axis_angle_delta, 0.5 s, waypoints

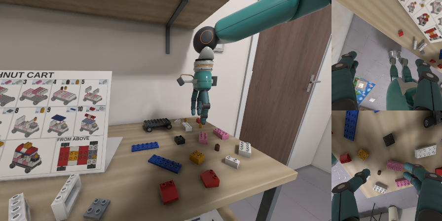R 349 -424 116, -1 0 -100, 67 -74 -1, 75, tips 0 -47 146, 12 45 147, -12 45 147. L 457 220 340, 0 0 -100, 0 -100 0, 126, tips 0 75 145, 12 -74 147, -12 -74 147. Base. Head -46 15. Camera 170 -67 238, 67 -69 -27, -72 -70 0

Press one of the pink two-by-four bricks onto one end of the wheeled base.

right position: -0.1 -4.5 -4.9; rotation: -0.03 0.01 -1.00 15.9; gripper: 7.5; thumb: 0.0 0.0 0.0; index: 0.0 0.0 0.0; middle: 0.0 0.0 0.0
left position: 0.0 0.0 0.0; rotation: 0.45 0.78 -0.43 0.2
base: 0.0 0.0 0.0
head: 0.1 0.0
